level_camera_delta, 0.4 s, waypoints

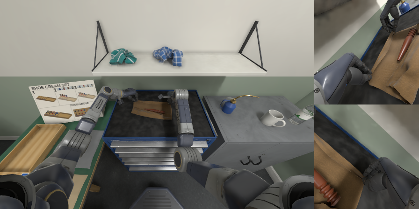R 92 558 557, -4 99 12, -7 -12 99, 0, tips 16 44 121, 20 58 125, 5 55 124, -12 53 122, -28 55 109. L -160 554 587, 26 94 23, -71 35 -61, 0, tips 15 -40 125, 21 -50 126, 4 -49 125, -12 -47 122, -28 -49 109. Base. Head 0 46. Camera 1549, 0 72 70, 100 0 0

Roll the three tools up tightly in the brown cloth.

R501506503498501500500t500508497i500492497m500498499r500500500l500500500 L500509505499499501500t502478492i499510496m501505497l500500500 B500500500
